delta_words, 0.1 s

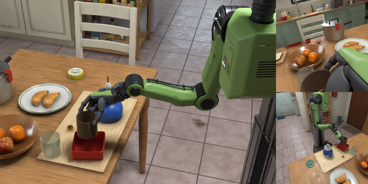R -183 910 1161, -49 71 -50, -72 0 70, 51, tips 15 2 125, 15 90 126, 6 45 63, -10 43 55. Base. Camera 1086, 1 56 83, 100 -1 0

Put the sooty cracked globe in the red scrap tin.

R down 9 near 5 ccw 1 close 15t501514500i501487500m500500500r500500501 B500500500
